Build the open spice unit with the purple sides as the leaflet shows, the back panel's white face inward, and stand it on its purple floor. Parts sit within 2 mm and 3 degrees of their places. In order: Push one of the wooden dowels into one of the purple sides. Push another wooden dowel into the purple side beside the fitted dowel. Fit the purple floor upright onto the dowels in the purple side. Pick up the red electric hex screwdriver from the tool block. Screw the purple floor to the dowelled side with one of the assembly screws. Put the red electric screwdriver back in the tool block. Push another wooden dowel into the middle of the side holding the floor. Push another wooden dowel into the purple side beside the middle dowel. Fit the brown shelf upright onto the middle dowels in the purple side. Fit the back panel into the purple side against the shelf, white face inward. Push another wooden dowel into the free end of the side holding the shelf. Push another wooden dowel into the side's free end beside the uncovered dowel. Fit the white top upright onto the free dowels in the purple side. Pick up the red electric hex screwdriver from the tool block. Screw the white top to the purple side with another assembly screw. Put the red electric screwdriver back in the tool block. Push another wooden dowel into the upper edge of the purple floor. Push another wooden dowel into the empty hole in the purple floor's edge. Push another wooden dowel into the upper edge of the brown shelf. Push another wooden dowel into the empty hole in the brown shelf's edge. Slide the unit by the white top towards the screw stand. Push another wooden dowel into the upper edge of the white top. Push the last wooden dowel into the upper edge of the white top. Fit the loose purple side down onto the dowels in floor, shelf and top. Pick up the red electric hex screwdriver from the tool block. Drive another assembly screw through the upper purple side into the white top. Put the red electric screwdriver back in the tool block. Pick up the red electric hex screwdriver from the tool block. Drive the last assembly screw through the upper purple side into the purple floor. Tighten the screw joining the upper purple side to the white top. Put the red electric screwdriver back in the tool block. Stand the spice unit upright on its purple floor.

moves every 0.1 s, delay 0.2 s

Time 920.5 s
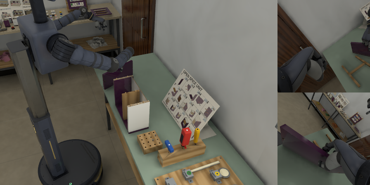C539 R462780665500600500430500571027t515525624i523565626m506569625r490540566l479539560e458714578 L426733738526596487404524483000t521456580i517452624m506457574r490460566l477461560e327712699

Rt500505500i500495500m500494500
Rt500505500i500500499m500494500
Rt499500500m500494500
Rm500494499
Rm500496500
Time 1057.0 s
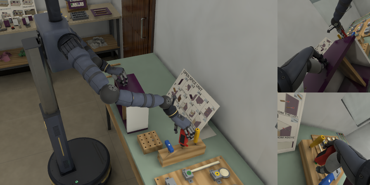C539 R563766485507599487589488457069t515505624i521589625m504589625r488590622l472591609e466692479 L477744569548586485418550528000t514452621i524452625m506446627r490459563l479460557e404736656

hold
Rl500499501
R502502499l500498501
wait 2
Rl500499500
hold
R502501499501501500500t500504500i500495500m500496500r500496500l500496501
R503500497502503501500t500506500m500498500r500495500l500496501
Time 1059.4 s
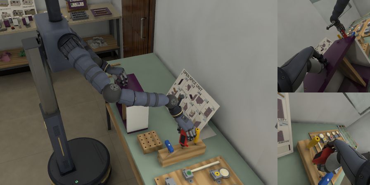C539 R565764482499600498583500444050t515514624i521579625m504579625r488579622l472582610e469693482 L477744569548586485418550528000t514452621i524452625m506446627r490459563l479460557e404736656

Rt500504500i500496500m500496500r500495500l500496500
Rt500504500i500501500m500496500r500495500l500496500
Rt500499500i500501500m500499500r500495500l500496500
Rt501515497i500492499m500497499r500497500l500495500
Rt503531491i499483496m500493498r501496499
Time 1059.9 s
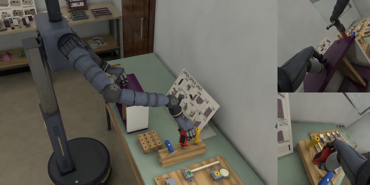C539 R565764481499600498583500444040t515518625i521574625m504573625r487572622l472575610e469693482 L477744569548586485418550528000t514452621i524452625m506446627r490459563l479460557e404736656

Rt504542484i499478494m500490497r501494498
Rt503534488i499482495m500491497
Rt502534488i500480495m500489497r500495499l500498500
hold
Rt501534488i500479494
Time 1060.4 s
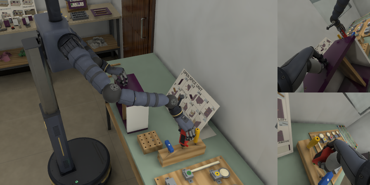C539 R565764482499600498583500444036t516522624i521573625m504573625r487570622l472570610e469693482 L477744569548586485418550528000t514452621i524452625m506446627r490459563l479460557e404736656

Rt501535487r501495499
hold
Rt502537487i499478494m501488497r501494498
Rt502537486
Rt502538485i499477493m500488496
Rt502539485m500488496
Rt502540484i499476493
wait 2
R502489500
R502477500
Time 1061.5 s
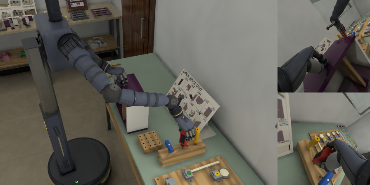C539 R565764482499600498583500444035t516522624i520573625m504572625r487570621l472569610e469693482 L477744569548586485418550528000t514452621i524452625m506446627r490459563l479460557e404736656

R502469499
R501469500
R502469500t501540484
R501470502
R495472509
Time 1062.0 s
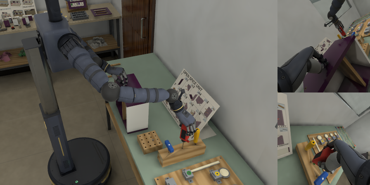C539 R565753482499600498583500444035t516522624i520573625m504572625r487570621l472569610e468688478 L477744569548586485418550528000t514452621i524452625m506446627r490459563l479460557e404736656

R487473517
R480477523500497500500
R476482525500492501500
R477490519501487501500
R481496511501483501500
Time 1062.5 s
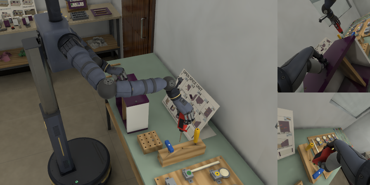C539 R561739487500600498583499444035t515522624i520572625m504572625r487570621l472569610e464679473 L477744569548586485418550528000t514452621i524452625m506446627r490459563l479460557e404736656

R485500505501481501500
R487502503501481501500
R487503502501481501500t500540484i500477493
R487503502501481500500e488481495
R487502502501481500500e488482496
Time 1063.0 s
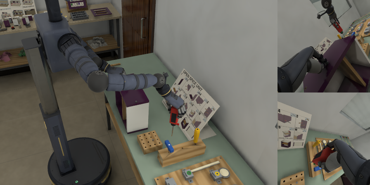C539 R549735494499600499596500473035t515522624i520572625m504572625r487570621l472569610e456664467 L477744569548586485418550528000t514452621i524452625m506446627r490459563l479460557e404736656

R487502502501481500500
R487503502501481501500
R488502503501482501500
R488502502501482500500
R487502502501481500500
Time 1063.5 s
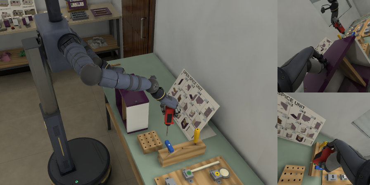C539 R541736495499600500600501509035t514522624i521572625m504572625r487571621l472569610e450654465 L477744569548586485418550528000t514452621i524452625m506446627r490459563l479460557e404736656

R487502503500481500500
R487502503500481501500
R487502503501480501500t503539484m501487495r501494499
R488502503501480501500
R488503503501481500500
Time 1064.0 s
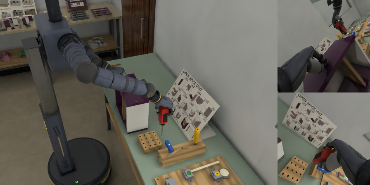C539 R533737497499600500591501542035t514522624i521572625m504572625r487571621l472569610e446651464 L477744569548586485418550528000t514452621i524452625m506446627r490459563l479460557e404736656

R487503503501481500500
R487504502500481500500
R488506502500481501500
R491513502500486501500
R496520501500492500500
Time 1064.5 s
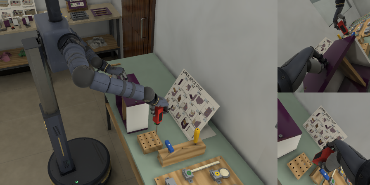C539 R525739498498600502571500571035t514522624i521572625m505573625r487571622l472569610e443655462 L477744569548586485418550528000t514452621i524452625m506446627r490459563l479460557e404736656

R499522500500496500500
R501520500t504539485r501493498
R502512500
hold
hold
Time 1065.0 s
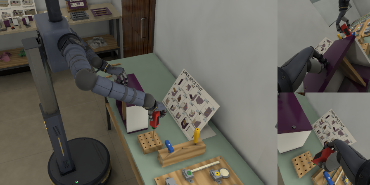C539 R522748499498600501559500581035t514522624i521572625m505573625r487571622l472569610e446659462 L477744569548586485418550528000t514452621i524452625m506446627r490459563l479460557e404736656

R501500500
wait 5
R500501500
R499502500
R500502500
R501502500
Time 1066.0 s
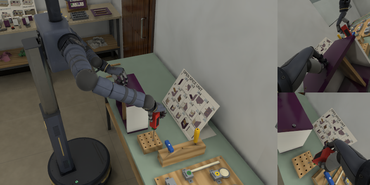C539 R522749499498600501559500580035t515522624i521572625m505572625r487571621l472569610e446660462 L477744569548586485418550528000t514452621i524452625m506446627r490459563l479460557e404736656

R501503500
hold
R502502499
R502502499
R502503500
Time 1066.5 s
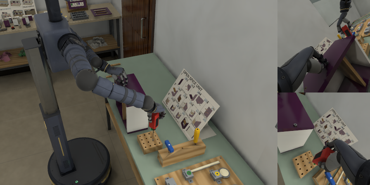C539 R521750499498600501559500580035t515522624i521572625m505572625r487571621l472569610e446660462 L477744569548586485418550528000t514452621i524452625m506446627r490459563l479460557e404736656

R502503500
R502503500
R502503500
R501504500
R501504500t504540484m499487496r500494499
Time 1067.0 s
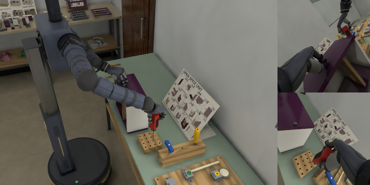C539 R521752498498600501559500580035t515522624i521572625m505572625r487570621l472569610e447660463 L477744569548586485418550528000t514452621i524452625m506446627r490459563l479460557e404736656

R502504500
R502505500
hold
hold
hold
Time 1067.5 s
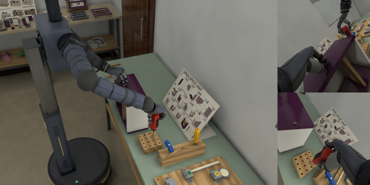C539 R521752499498600501560500580035t515522624i521572625m503572625r487570622l472569610e447660463 L477744569548586485418551528000t514452621i524452625m506446627r490459563l479460557e404736656

hold
R501505499
hold
hold
R502506500
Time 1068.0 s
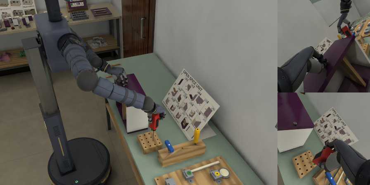C539 R521752499498600501560500580035t515522624i521572625m503572625r487570622l472569610e447660463 L477744569548586485418551528000t514452621i524452625m506446627r490459563l479460557e404736656

hold
hold
R501506500
hold
hold
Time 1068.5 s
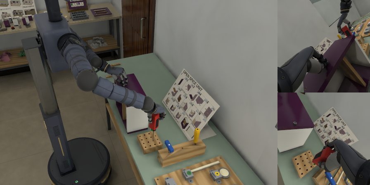C539 R521752499498600501560500580035t515522624i521572625m503572625r487570622l472569610e447661463 L477744569548586485418551528000t514452621i524452625m506446627r490459563l479460557e404736656

Rt502539485m501487496
hold
hold
hold
hold
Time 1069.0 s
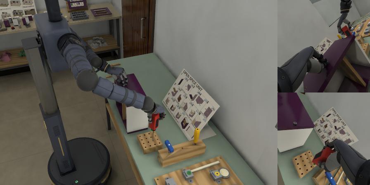C539 R521752499498600501560500580035t515522624i521572625m504572625r487570622l472569610e447660463 L477744569548586485418551528000t514452621i524452625m506446627r490459563l479460557e404736656

hold
hold
hold
hold
hold
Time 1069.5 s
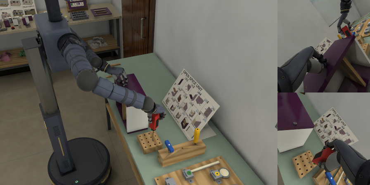C539 R521752499498600501560500580035t515522624i521572625m504572625r487570622l472569610e447661463 L477744569548586485418551528000t514452621i524452625m506446627r490459563l479460557e404736656

hold
hold
hold
hold
hold
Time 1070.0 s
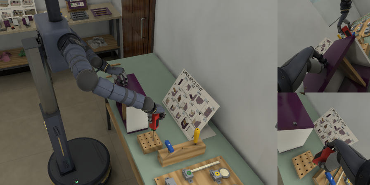C539 R522752499498600502560500580035t515522624i521572625m504572625r487570622l472569610e447661463 L477744569548586485418551528000t514452621i524452625m506446627r490459563l479460557e404736656

hold
hold
hold
hold
hold
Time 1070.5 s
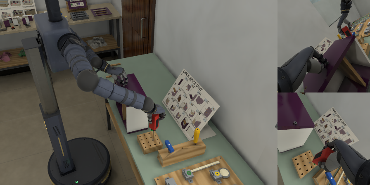C539 R521752499498600501559500580035t515522624i521572625m504572625r487570622l472569610e447661463 L477744569548586485418550528000t514452621i524452625m506446627r490459563l479460557e404736656

hold
hold
hold
hold
hold
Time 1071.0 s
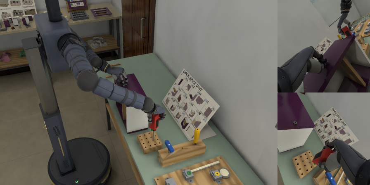C539 R521752499498600501559500580035t515522624i521572625m504572625r487570622l472569610e447661463 L477744569548586485418550528000t514452621i524452625m506446627r490459563l479460557e404736656

hold
hold
hold
Rt501539485r502494498
hold
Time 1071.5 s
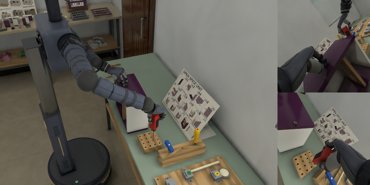C539 R521752499498600501559500580035t515522624i521572625m504572625r487570622l472569610e447661463 L477744569548586485418550528000t514452621i524452625m506446627r490459563l479460557e404736656

hold
hold
hold
hold
hold
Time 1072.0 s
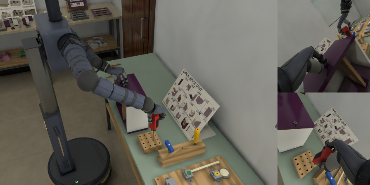C539 R521752499498600501559500580035t514522624i521572625m504572625r488571621l472569610e447661463 L477744569548586485418550528000t514452621i524452625m506446627r490459563l479460557e404736656

hold
hold
hold
hold
hold
